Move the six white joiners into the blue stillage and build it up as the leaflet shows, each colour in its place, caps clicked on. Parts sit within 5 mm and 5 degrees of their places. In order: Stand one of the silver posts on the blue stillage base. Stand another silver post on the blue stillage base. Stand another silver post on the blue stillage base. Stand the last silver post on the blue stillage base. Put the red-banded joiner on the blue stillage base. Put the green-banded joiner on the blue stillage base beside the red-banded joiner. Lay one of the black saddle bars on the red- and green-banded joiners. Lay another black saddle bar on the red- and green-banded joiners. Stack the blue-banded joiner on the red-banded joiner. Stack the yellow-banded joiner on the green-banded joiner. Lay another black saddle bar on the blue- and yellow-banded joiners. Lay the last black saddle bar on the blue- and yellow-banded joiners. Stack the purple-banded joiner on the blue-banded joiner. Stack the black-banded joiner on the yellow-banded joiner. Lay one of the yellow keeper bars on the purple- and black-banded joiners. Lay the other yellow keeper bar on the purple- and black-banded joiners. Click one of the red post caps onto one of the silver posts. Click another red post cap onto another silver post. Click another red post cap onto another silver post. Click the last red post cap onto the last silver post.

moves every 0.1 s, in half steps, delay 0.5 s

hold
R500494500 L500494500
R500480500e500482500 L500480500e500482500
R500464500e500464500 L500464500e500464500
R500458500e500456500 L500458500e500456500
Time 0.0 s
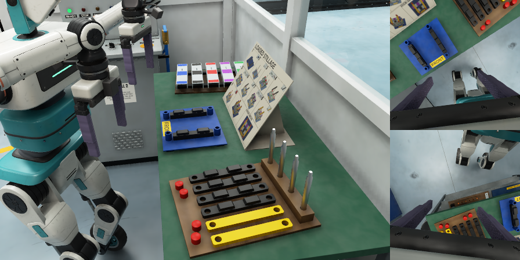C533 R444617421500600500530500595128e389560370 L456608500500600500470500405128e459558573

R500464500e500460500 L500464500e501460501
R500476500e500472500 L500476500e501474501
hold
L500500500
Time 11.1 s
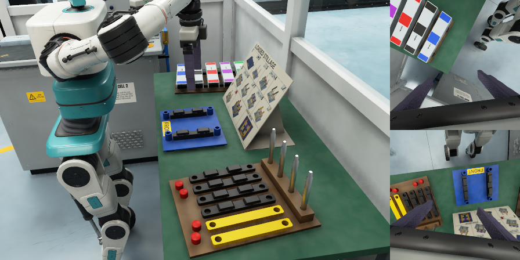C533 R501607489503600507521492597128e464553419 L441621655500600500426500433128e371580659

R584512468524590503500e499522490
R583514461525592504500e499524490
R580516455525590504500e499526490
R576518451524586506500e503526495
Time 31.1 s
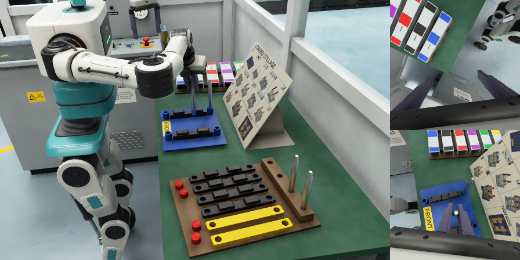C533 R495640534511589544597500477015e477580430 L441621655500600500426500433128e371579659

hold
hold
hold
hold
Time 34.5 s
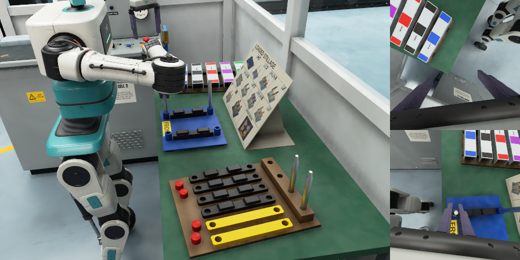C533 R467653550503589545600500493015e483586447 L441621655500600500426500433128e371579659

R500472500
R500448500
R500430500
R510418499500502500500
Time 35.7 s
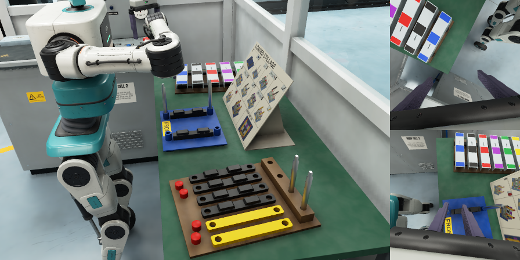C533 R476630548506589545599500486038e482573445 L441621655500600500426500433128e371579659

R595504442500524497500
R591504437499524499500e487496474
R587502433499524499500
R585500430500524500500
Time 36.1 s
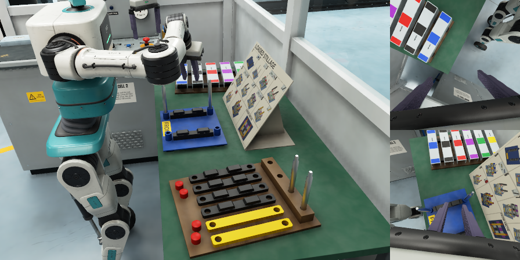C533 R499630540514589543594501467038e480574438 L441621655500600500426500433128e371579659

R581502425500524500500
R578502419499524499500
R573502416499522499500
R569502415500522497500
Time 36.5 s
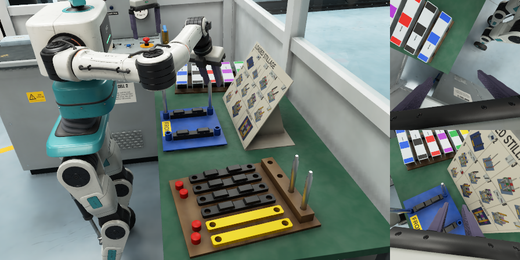C533 R519631527522589539587500451038e477575431 L441621655500600500426500433128e371579659

R567502410500522497500
R563502409500522500500
R558502406500522500500
R554502404499522499500
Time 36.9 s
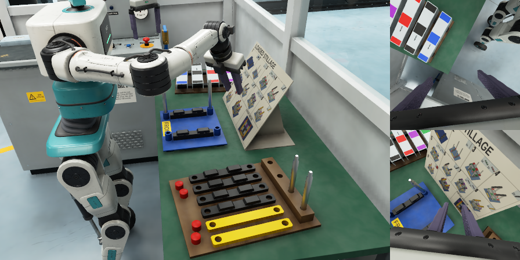C533 R537631510528589535577500436038e475576426 L441621655500600500426500433128e371579659

R549502402499522499500
R545502401500522500500e487496485
R541502396500520500500
R537500397499520499500
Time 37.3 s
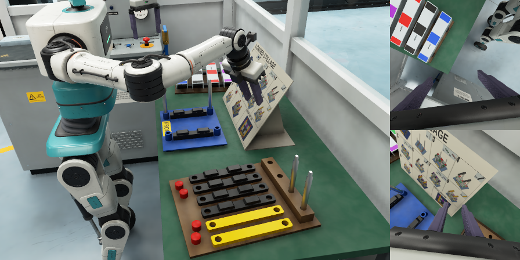C533 R551632491534589530565501424038e472577422 L441621655500600500426500433128e371579659

R533500396499522499500
R527502392499522499500
R525502392500520500500
R520502399500518500500
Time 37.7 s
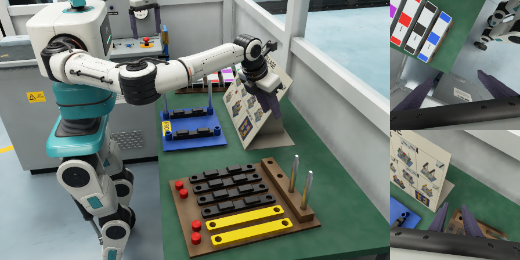C533 R561632469538589524552501415038e469578418 L441621655500600500426500433128e371580659

R513502413499516499500
R510502430497512500500
R507500448497510500500
R503500470
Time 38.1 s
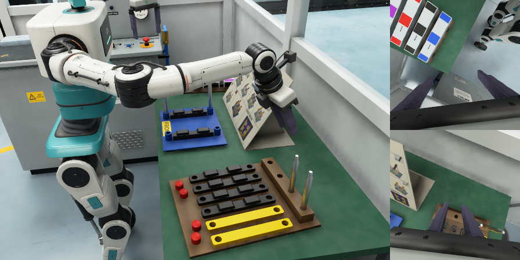C533 R568633446542589518539500408038e467578416 L441621655500600500426500433128e371580659

R501500486
hold
hold
hold
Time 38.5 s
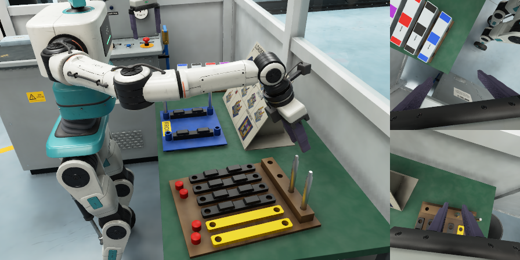C533 R571633428543589513529500404038e467579415 L441621655500600500426500433128e371580659

R499520501
R499540501
R500560500
R500570500
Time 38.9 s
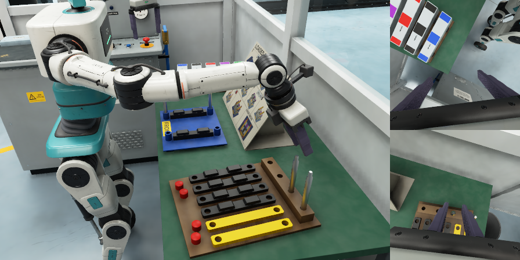C533 R571633425544589512527500404038e467579415 L441621655500600500426500433128e371580659

R500568500
R500554500
R500538500
R500524500
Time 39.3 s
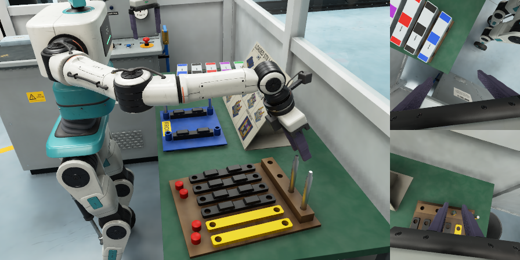C533 R571639425544589512527499404038e467580415 L441621655500600500426500433128e371580659

R500510500
hold
R500500500
R500500500500500500462
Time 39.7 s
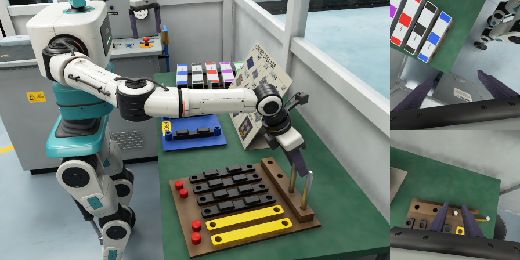C533 R571652425543589512527499404038e467586415 L441621655500600500426500433128e371580659

hold
hold
hold
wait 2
R500494500
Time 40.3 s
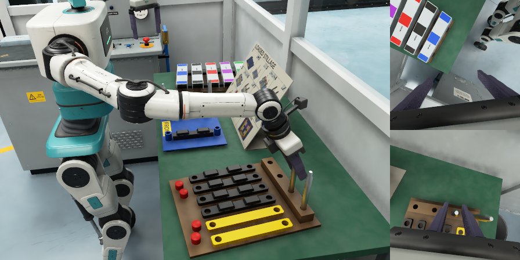C533 R571654425544589512527499404038e467588415 L441621655500600500426500433128e371580659

R500480500
R501462499e499480499
R500446500e500468497
R500450500e497476497
R500476500e500494500
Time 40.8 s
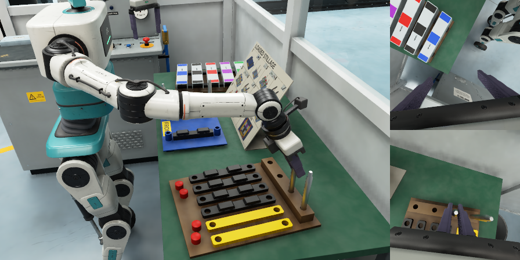C533 R571654426544589512527499404015e467588415 L441621655500600500426500433128e371580659

R500494500e503498500
hold
hold
hold
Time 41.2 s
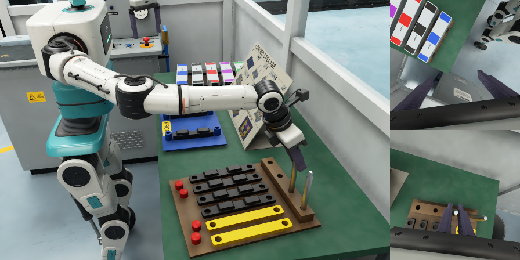C533 R571647425544589512527499404015e467583415 L441620655500600500426500433128e371579659

R491498516
R480498534
R468496548
R460494560503500500500
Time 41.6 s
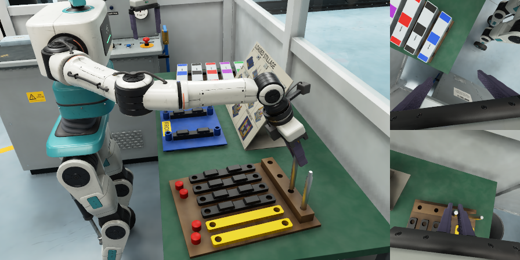C533 R571644425543589512527499404015e467582415 L441621655500600500426500433128e371580659

R453494574
R447496582501500501500
R444496585
R444494585
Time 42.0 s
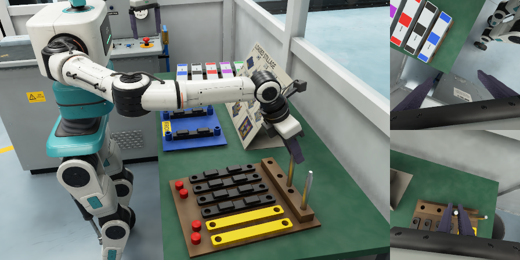C533 R569644429544589511527499404015e465582413 L441621655500600500426500433128e371580659

R444494585
R446496586
R446496586e512492511
R446494586e516490515
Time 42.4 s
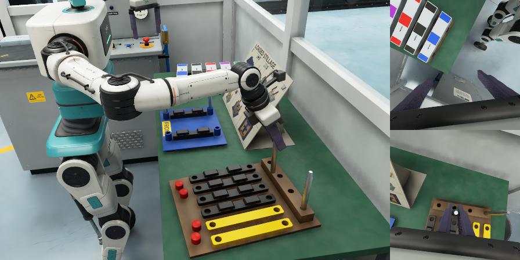C533 R559643444544589512527500404015e460581408 L441621655500600500426500433128e371579659

R444494585e520490520
R446496583
R452494575
R460496563
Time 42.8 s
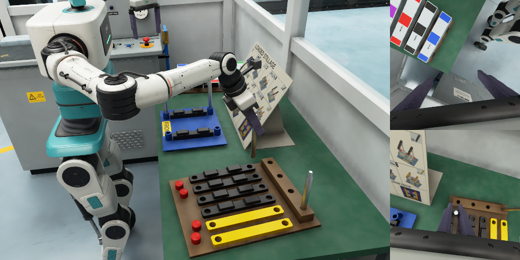C533 R547641463544589512527500404015e459580407 L441621655500600500426500433128e371579659

R469496546
R480498531
R491498516
hold
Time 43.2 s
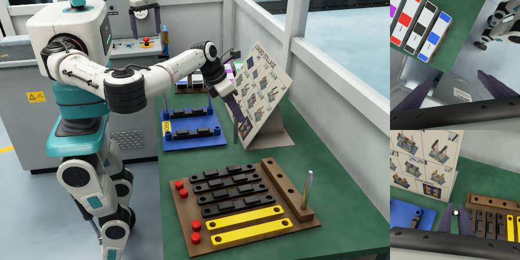C533 R535640481544589512527500404015e463578411 L441621655500600500426500433128e371579659

hold
hold
R495502518
R491504541
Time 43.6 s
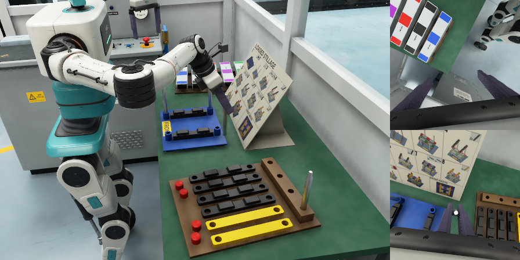C533 R528639492544589512527500404015e467578415 L441621655500600500426500433128e371579659

R488504559
R486504566e534492550
R487506563
R488508556
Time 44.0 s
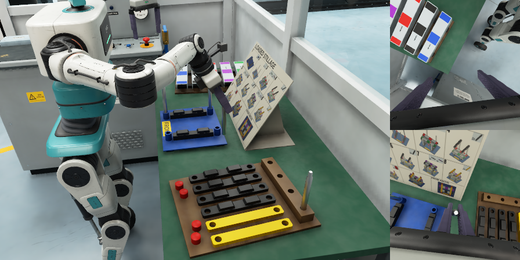C533 R527639493544589512527500404015e467578416 L441621655500600500426500433128e371579659

R491512541
R494514524
R498514510
R500510503
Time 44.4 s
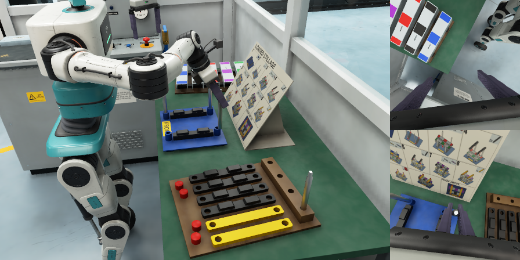C533 R525641506544589512527500404015e473578424 L441621655500600500426500433128e371579659

R500508500
R500508500
R500510500
R500512500
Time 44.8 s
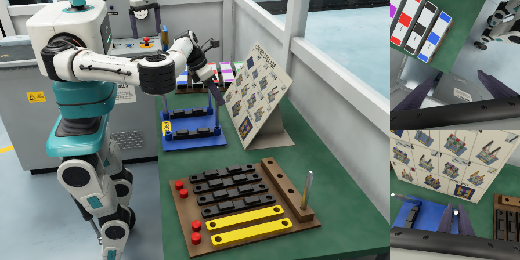C533 R523643513544589512527500404015e478579431 L441621655500600500426500433128e371579659

R500516500
R500522500
R500524500
R500522500
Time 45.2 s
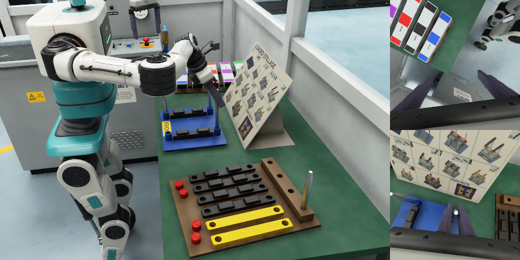C533 R523645513544589512527500404015e478580432 L441621655500600500426500433128e371579659

R500518500
R500514500
hold
hold
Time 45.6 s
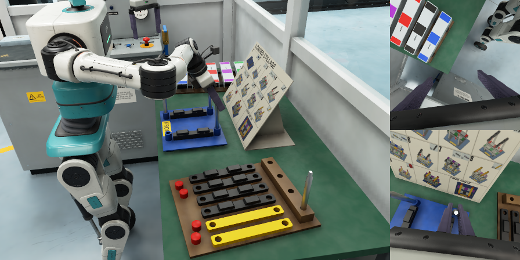C533 R523650513544589512527500404015e478582432 L441621655500600500426500433128e371579659

hold
R500502500500500500523
hold
hold
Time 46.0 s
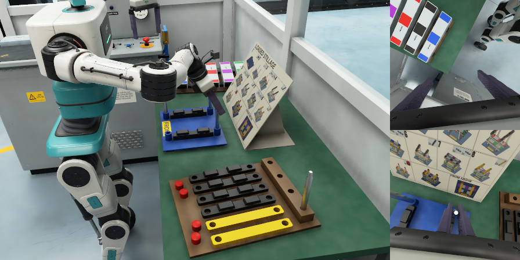C533 R523653513544589512527500404015e478584432 L441621655500600500426500433128e371579659

hold
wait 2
R500490500
R500472500
R500450500
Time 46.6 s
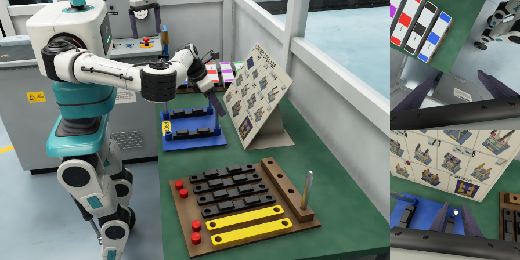C533 R523653513544589512527500404038e478584432 L441621655500600500426500433128e371579659

R500432500
R503420495e497458497
R510416481499504501500e492450488
R521434457499508501500e484466474
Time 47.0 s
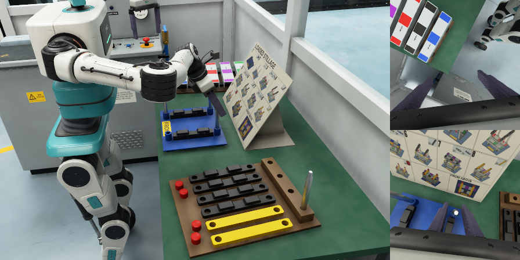C533 R523653513544589512527500404038e478584432 L441621655500600500426500433128e371579659

R535468428500512500500e475490458
R546494411500514500500
R546502405500516500500
R545502406500516500500
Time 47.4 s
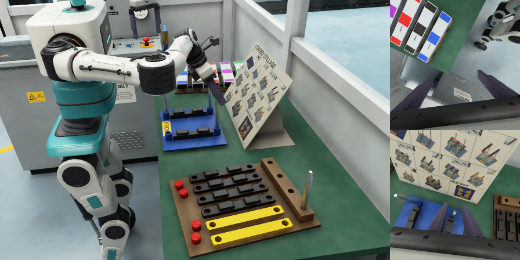C533 R523639513544589512527500404038e477577431 L441621655500600500426500433128e371579659

R546504405500516500500
R546504405500516500500
R546502405499516499500
R546502405499516499500e480500478
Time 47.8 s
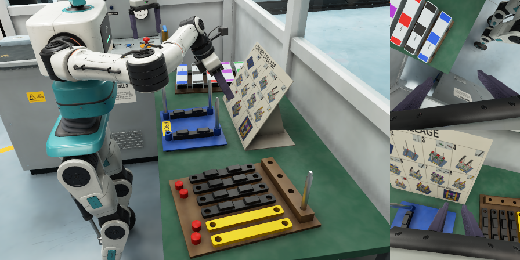C533 R530630499544589509519500402038e473573423 L441621655500600500426500433128e371579659

R546502405499516499500e480496480
R546502405500516500500 Le501504501
R546502405500516500500
R545500406499514499500
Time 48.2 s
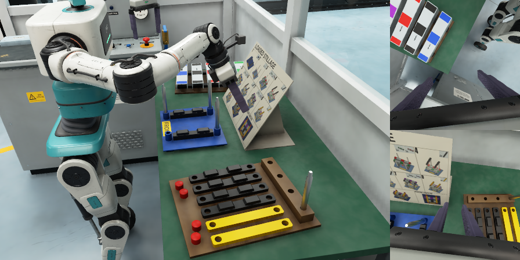C533 R540631478545589504507501400038e467575415 L441621655500600500426500433128e371579659

R544504405499516499500
R546502405499516499500
R546504405499516499500
R545502406499516499500
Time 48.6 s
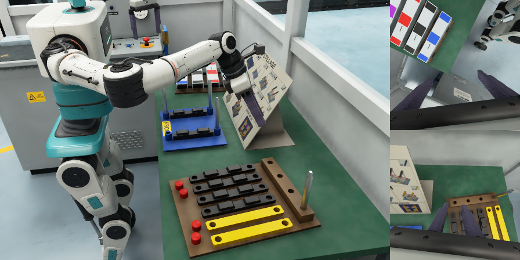C533 R550631457545589498495500400038e463575411 L441621655500600500426500433128e371580659

R546502408499516499500
R543502413499514499500
R537504424499512499500
R530504441499510499500
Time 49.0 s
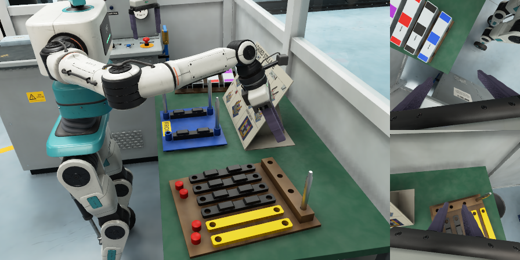C533 R561632437544589493484500401038e462576410 L441621655500600500426500433128e371579659

R522502459499508499500
R514500477
R508500491499502499500
hold
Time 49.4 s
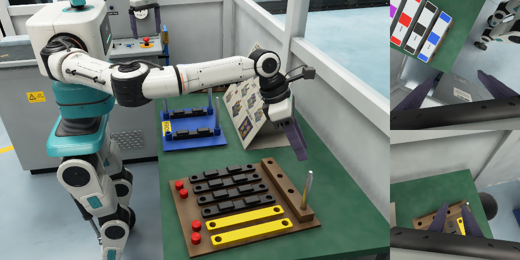C533 R570632416543589488472500404038e467577415 L441621655500600500426500433128e371579659

R500500500
hold
R500510500
R500528500
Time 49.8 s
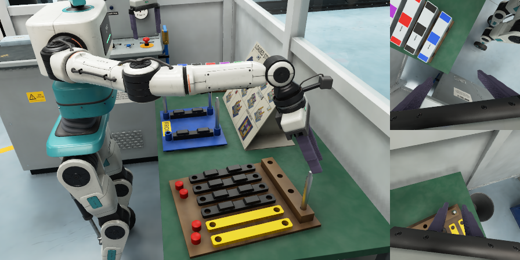C533 R575633406543589485467500406038e471577421 L441621655500600500426500433128e371579659

R500548500
R500566500
R500570500
R500562500
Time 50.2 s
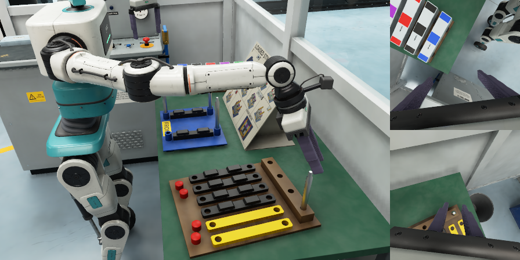C533 R575633406543589485467500406038e471577421 L441621655500600500426500433128e371579659

R500546500
R500530500
R500516500
R500506500
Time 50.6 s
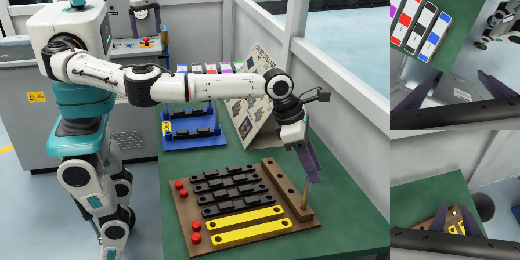C533 R575643406543589485467500406038e471581421 L441621655500600500426500433128e371579659

hold
R500500500500500500462
hold
hold
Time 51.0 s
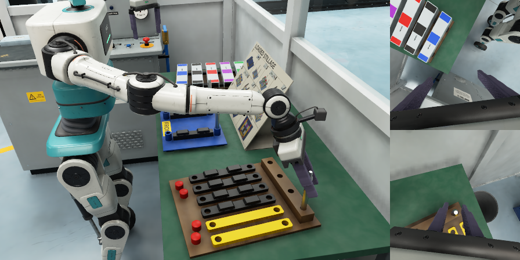C533 R575653406543589485467500406038e472586422 L441621655500600500426500433128e371579659

hold
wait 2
R500498500
R500488500
R500472500
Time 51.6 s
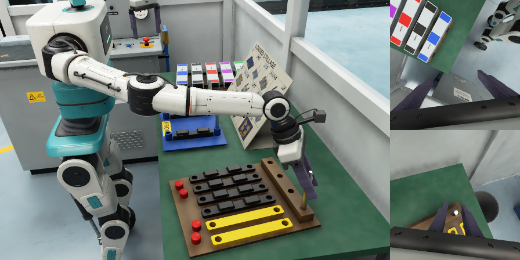C533 R575654406543589485467500406028e472587422 L441621655500600500426500433128e371579659

R500452500
R500444500
R500462500
hold
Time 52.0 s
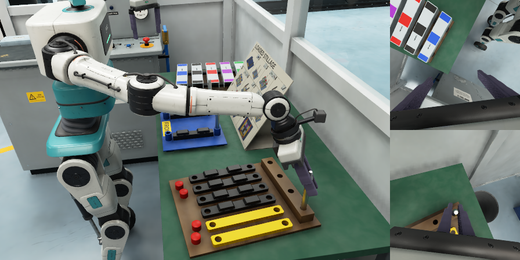C533 R575654406543589485467500406015e472587422 L441621655500600500426500433128e371579659

R500498500
R500500500
R498498504
R493494519500496500500
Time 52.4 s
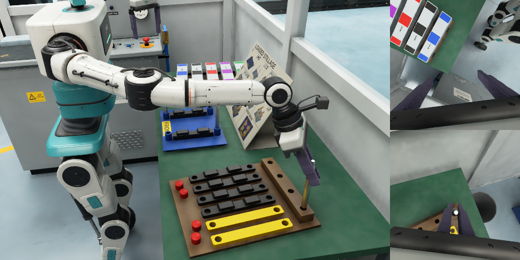C533 R575644406543589485467500406015e471583421 L441621655500600500426500433128e371579659

R487488533500490500500
R477480553500482500500
R472476571501478501500
R465472584501476501500
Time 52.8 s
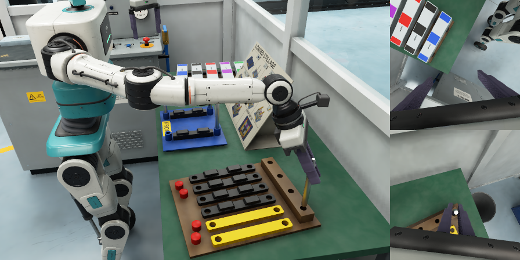C533 R575644406543589485467500406015e471582420 L441621655500600500426500433128e371579659

R464468594501472501500
R459466595501470501500
R456466595501470501500
R458466597501472501500e491480492
